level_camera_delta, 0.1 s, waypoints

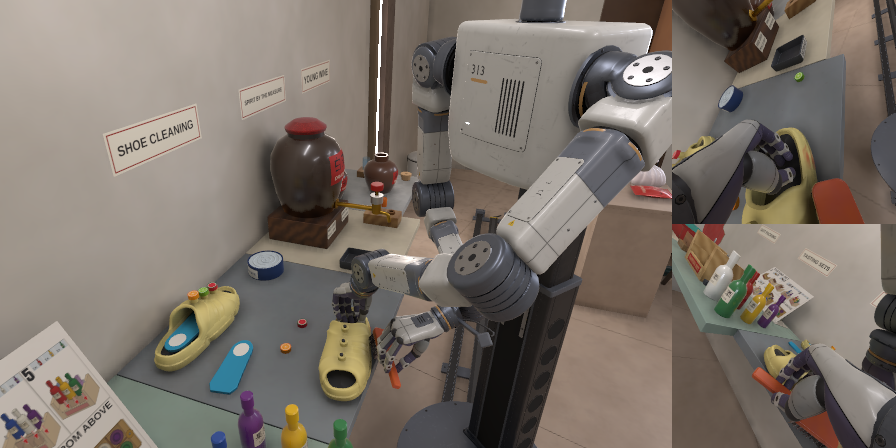R 113 704 701, -44 89 -10, -86 -45 -25, 11, tips 16 32 124, 21 59 126, 4 57 124, -13 56 120, -28 55 109. L 43 699 846, -3 99 -11, 35 -9 -93, 8, tips 15 -35 125, 21 -59 125, 4 -58 125, -13 -59 122, -27 -61 109. Base. Camera 1522, -1 45 89, 100 1 0

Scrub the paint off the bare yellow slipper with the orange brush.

R499500565500503500489t501548471i498465480m501488495r501496498l500500500 L500503498499499499501t500500499i501495501m500500500r500500500l500500500 B500500500
